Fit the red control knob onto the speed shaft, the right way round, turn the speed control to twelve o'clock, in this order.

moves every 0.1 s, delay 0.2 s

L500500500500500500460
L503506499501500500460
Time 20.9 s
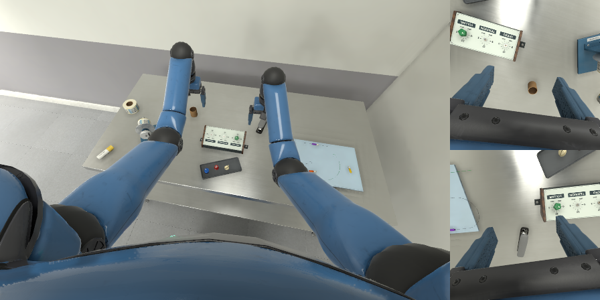C559 R541659378500600500401500511094e548626303 L464650400500600500401500511094e455615324

L508516498504501499460
R500499499 L513530497508502499500
L518542497512502498500
L521547497515503497460
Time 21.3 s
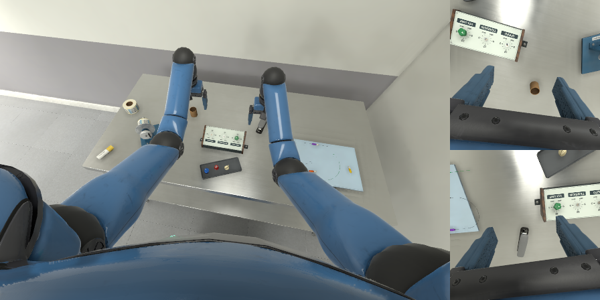C559 R541659378500600500401500511094e548626303 L466655399501600504401501512090e456617321

L522548498518503497467
L521548500518503498500
L520549501516503498500
L517544502513502498500
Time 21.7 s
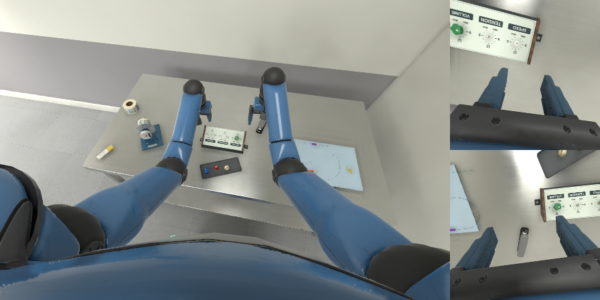C559 R541659378500600500401500511094e548626303 L475677398505596527401501516054e457632307

L513536502508501499500
L509526502504501499500
L506517502
L503509501501500500500
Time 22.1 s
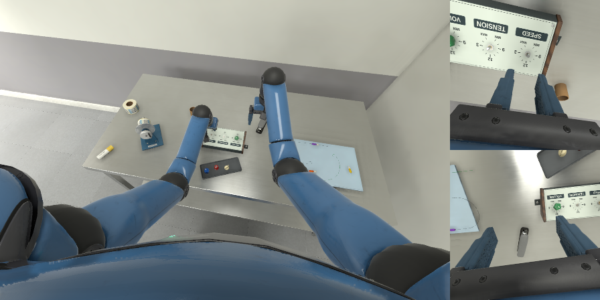C559 R541659378500600500401500511094e548626303 L482695399508591541402500519035e458639297

hold
hold
hold
L500500498
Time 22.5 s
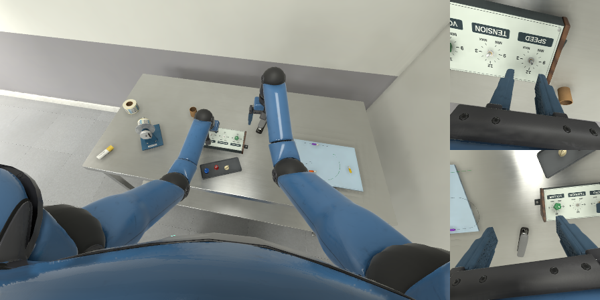C559 R541659378500600500401500511094e548626303 L483698400508590542402500519035e459639297

R500500500 L502502488497500501500
L505503476494500501500
L508506462489500502500
L510510450483500503500
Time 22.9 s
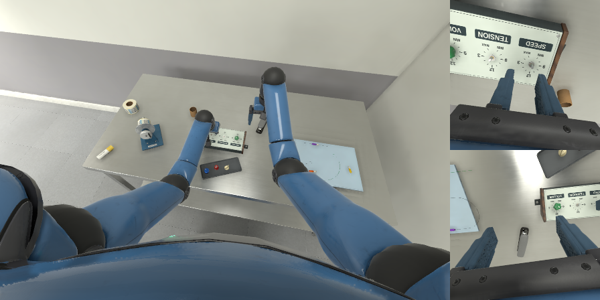C559 R541659378500600500401500511094e548626303 L484699396507592539402500519035e459639296

L510512446481500504500
L510513447480500504500
L508513455484500503500
L506511465488500502500
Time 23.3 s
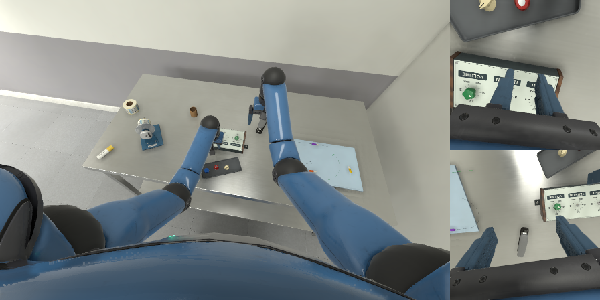C559 R541659378500600500401500511094e548626303 L488703375503599516402500519035e460643290

L504508476492500501500
L503505485
L501502493
L500500498499500500500
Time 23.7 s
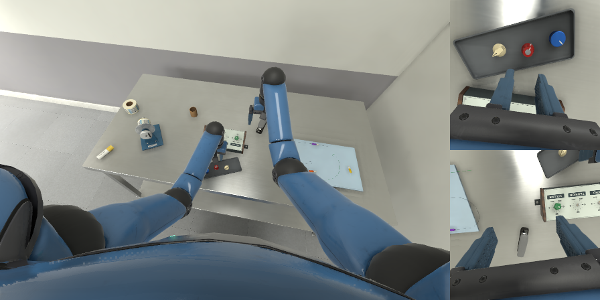C559 R541659378500600500401500511094e548626303 L490707361500600501402500519035e461644286

L500500500
hold
L500500499
L499501494500499500500
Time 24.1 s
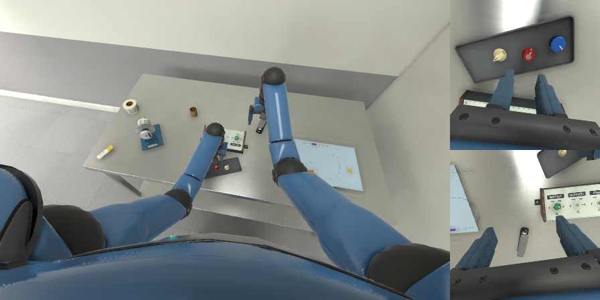C559 R541659378500600500401500511094e548626303 L490708360500600500402500519035e461644286

L497503489500497500500
L497512486500495500500
L497520487500494500500
L498521492500495500500
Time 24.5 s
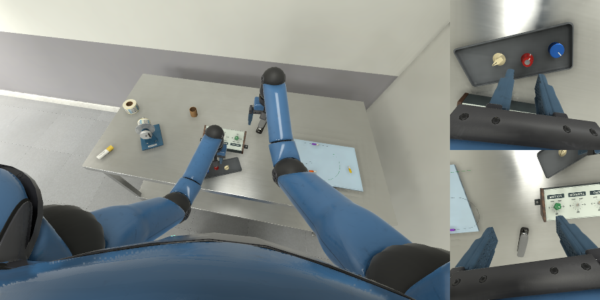C559 R541659378500600500401500511094e548626303 L489709357500600500401500516035e460646283

L499518498
L500514500
L500509500
L500505500
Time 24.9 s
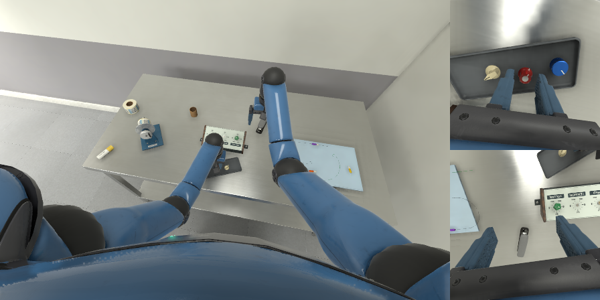C559 R541659378500600500401500511094e548626303 L489717354500600500401500510035e460647281

L500503500
hold
hold
hold
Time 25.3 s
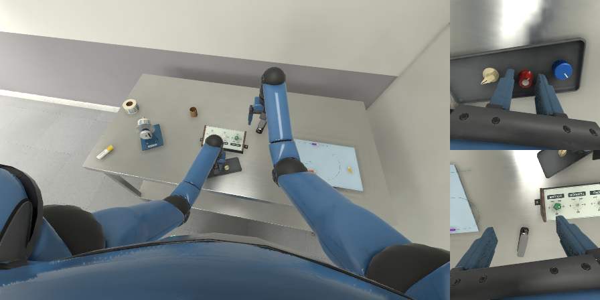C559 R541659378500600500401500511094e548626303 L489720354500600500401500510035e460646281

L500500499500500500465
hold
hold
hold
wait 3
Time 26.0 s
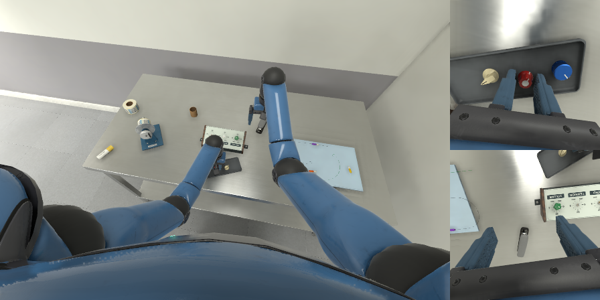C559 R541659378500600500401500511094e548626303 L489720354500600500401500510024e460647281

hold
L500495501
L500488502
L498478508503504500500
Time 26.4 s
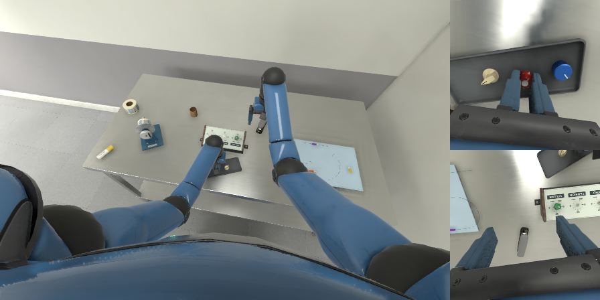C559 R541659378500600500401500511094e548626303 L489720354500600500401500510019e460646281

L496468516507511499500
L494465525510517499500
L492469531513521501500
L492474535515522502500
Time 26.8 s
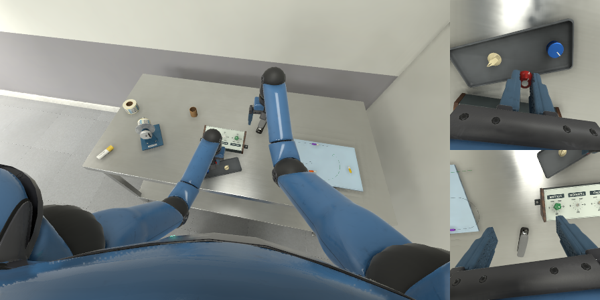C559 R541659378500600500401500511094e548626303 L488709359502600507402500522019e459647280

L492479537515523502500
L491483540515522503500
L491487542515520504500
L492493540512516504500
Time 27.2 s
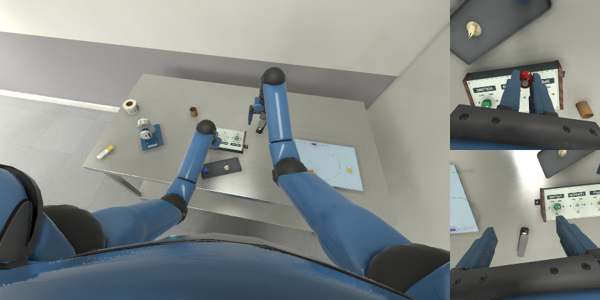C559 R541659378500600500401500511094e548626303 L484698375506596528416490553019e457646282

L494499534508511503500
L496505525504506502500
L498508517
L500508510501500500500
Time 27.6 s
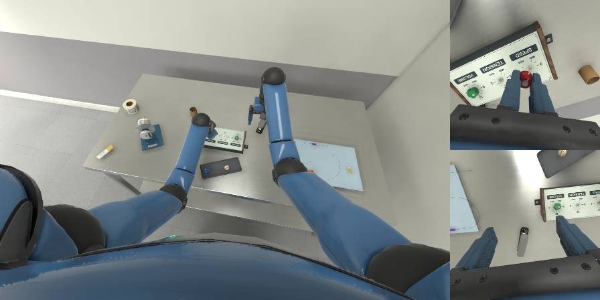C559 R541659378500600500401500511094e548626303 L481696392508591541429477567019e457643289

L501506504
L500503501
hold
L500500499
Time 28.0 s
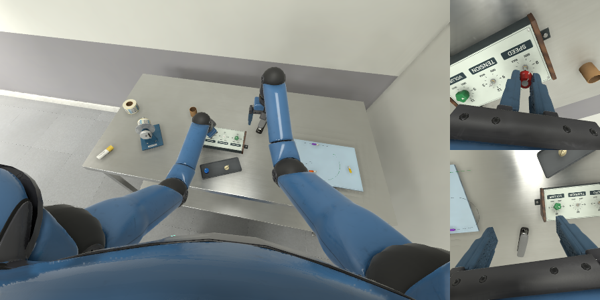C559 R541659378500600500401500511094e548626303 L481699396508591542430475567019e458641293

hold
hold
L499503501
L499507501
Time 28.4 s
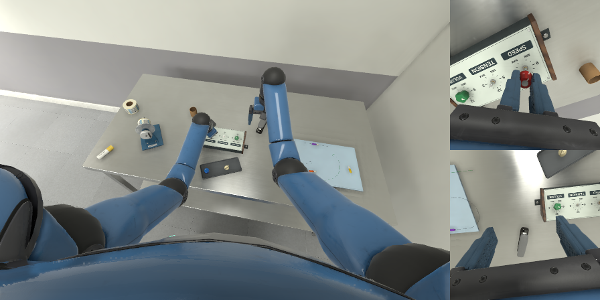C559 R541659378500600500401500511094e548626303 L481700396508591542430475567019e458641294

L500508502
L500508503
L500506503
L501504503
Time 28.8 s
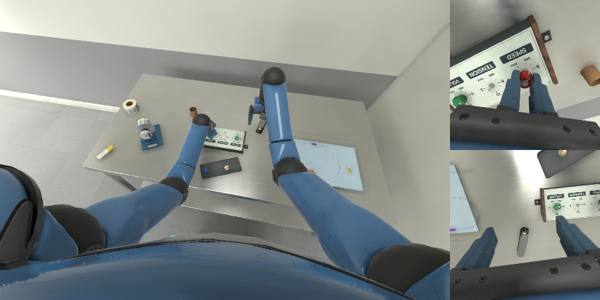C559 R541659378500600500401500511094e548626303 L481702396508591541430476567019e458640295

L501504501
L500503501
L500503501
L500503501500501500500
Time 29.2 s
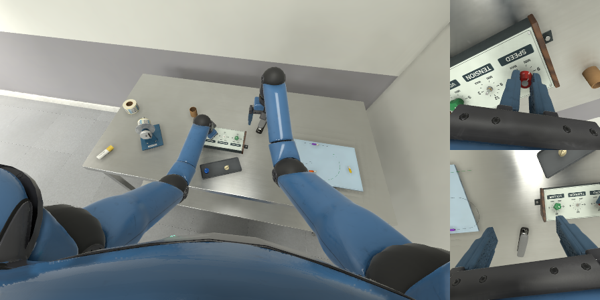C559 R541659378500600500401500511094e548626303 L481705398508591541430476567019e458639296

L500504501500505502500
L500505502500509504500
L501505502501510505500
L501504501501511505500
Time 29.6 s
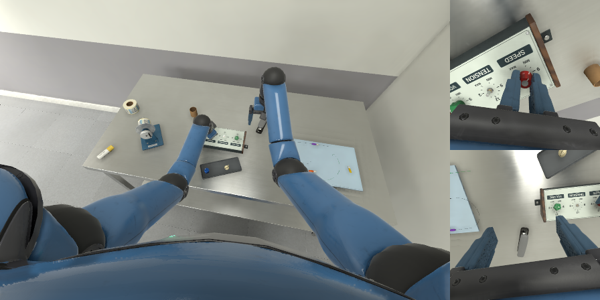C559 R541659379500600500401500511094e548626304 L481705399508590542434474570019e458639298

L500503501501511505500
L500503501500510505500
L500503501500507504500
hold
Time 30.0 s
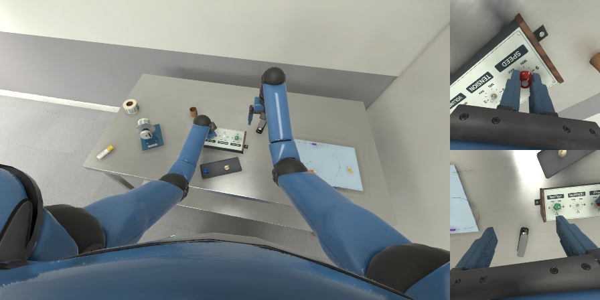C559 R541659379500600500401500511094e548626303 L481706399508590542446469578019e458639297

hold
L501505502
L501508503
L501509504
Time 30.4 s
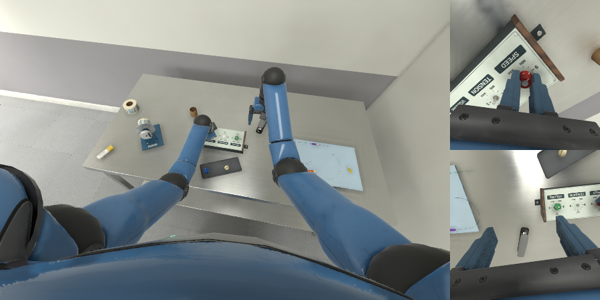C559 R541659379500600500401500511094e548626303 L481706399508591542452467581019e458639298

L501510504
L500510504
hold
L500505502
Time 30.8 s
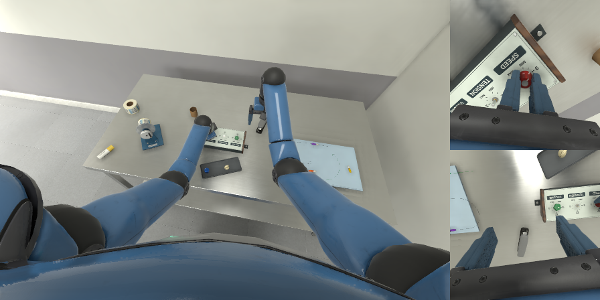C559 R541659379500600500401500511094e548626304 L481707400508590542452466581019e459638300

L500502501
L500500500
L500498499
hold
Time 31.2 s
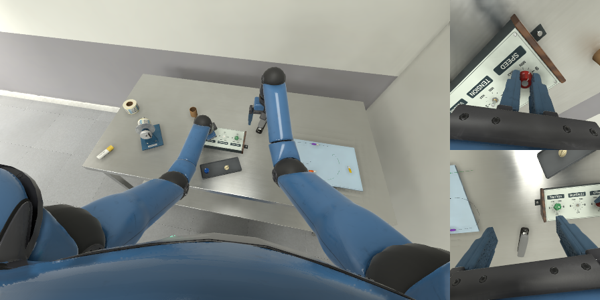C559 R541659379500600500401500511094e548626303 L481707399508591541452467581019e458638298

hold
hold
hold
L500499500501507503500
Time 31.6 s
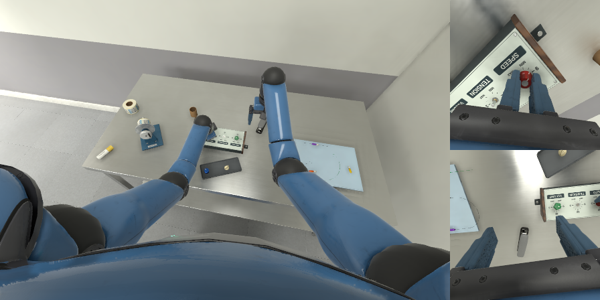C559 R540659378500600500401500511094e548626303 L481707399508591541452467581019e458638298

L500500500501515507500
L500500500502524511500
L500500500503532514500
L500500500503535516500
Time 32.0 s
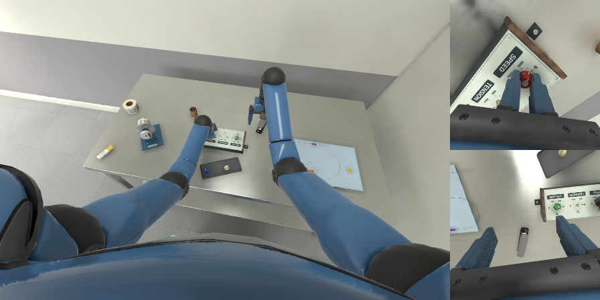C559 R541659378500600500401500511094e548626303 L481707399508591541468463587019e458638298

L500500500503535516500
L500500500503536516500
L500500500503536516500
L500500500504535517500
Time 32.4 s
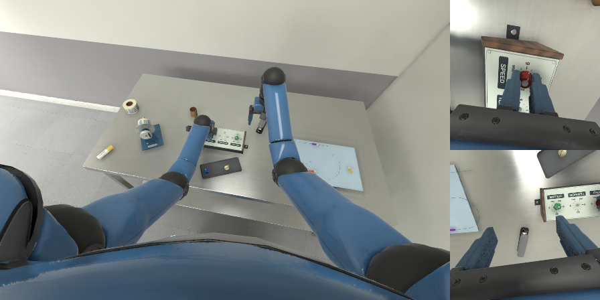C559 R541659378500600500401500511094e548626303 L481707399508591541526458587019e458638298

L501500500504535517500
L501501499503536516500
L501501499503535515500
L500501499502529513500
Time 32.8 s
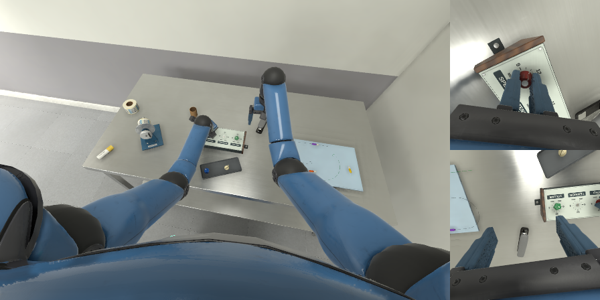C559 R541659378500600500401500511094e548626303 L481707399508591542576468556019e459638298

L500501499501522510500
L500501499501514507500
L500501499501507504500
L501501499500503501500
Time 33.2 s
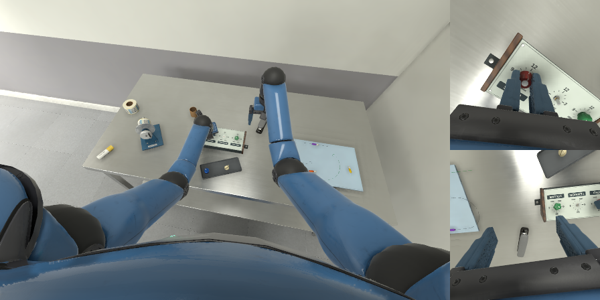C559 R541659378500600500401500511094e548626303 L481707399508591542596482520019e458638298

hold
hold
hold
L500501499499500500520
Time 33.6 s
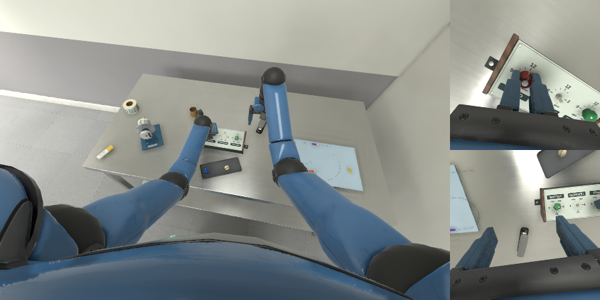C559 R541659378500600500401500511094e548626303 L481707399508590542598484515019e459638298

hold
hold
hold
hold
hold
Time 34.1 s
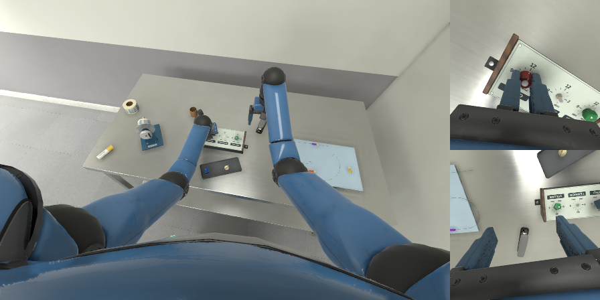C559 R541659378500600500401500511094e548626303 L481707399508591541598485515026e458638298

L500498500
L500494498
L499488494
L498477489
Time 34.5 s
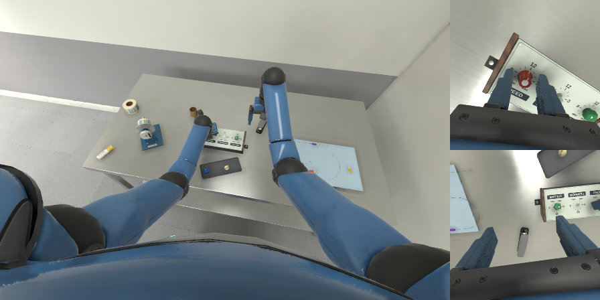C559 R541659378500600500401500511094e548626303 L481707399508591541598484515039e458638298

L497469486
L498471487
L498477489
L499485493
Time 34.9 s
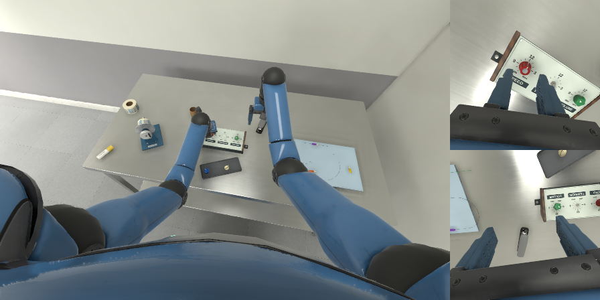C559 R541659378500600500401500511094e548626303 L480696394508591541598484515039e457642292

L499491497
L500495499
hold
hold
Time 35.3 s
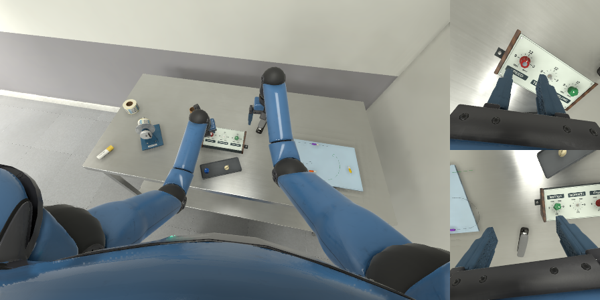C559 R541659378500600500401500511094e548626303 L480690391508591541598484515039e456643289

hold
hold
hold
hold
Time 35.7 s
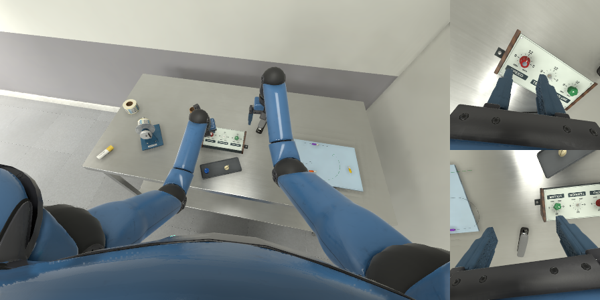C559 R541659378500600500401500511094e548626303 L480690391508591541598484515039e457643289

hold
hold
hold
hold
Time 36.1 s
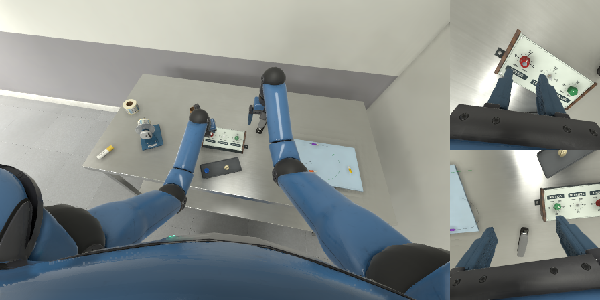C559 R541659378500600500401500511094e548626303 L480690391508591541598484515039e457643289

done
